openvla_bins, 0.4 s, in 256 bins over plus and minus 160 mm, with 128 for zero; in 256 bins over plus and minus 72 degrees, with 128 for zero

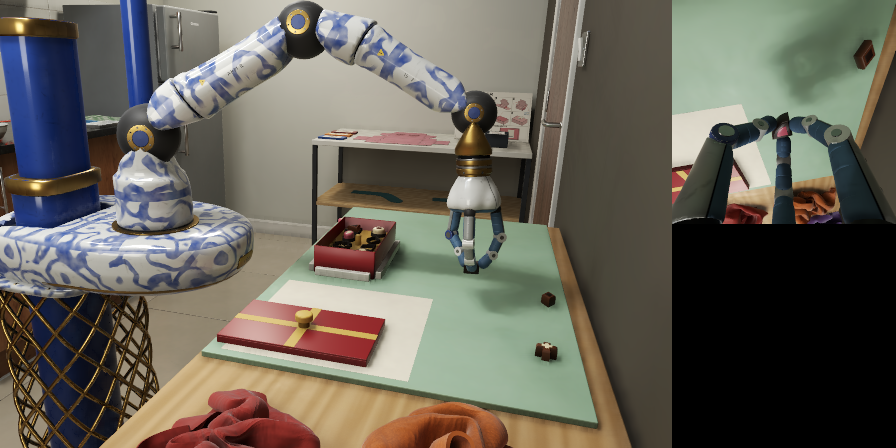R 239 64 946, 4 99 16, 59 11 -80, 18, tips 0 -18 147, 14 8 146, -15 8 147. Base. Camera 424, 2 -96 -29

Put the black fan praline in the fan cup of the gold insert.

63 108 171 126 157 139 5 128 128 128 128 128 128 128 128 128 128 128 128
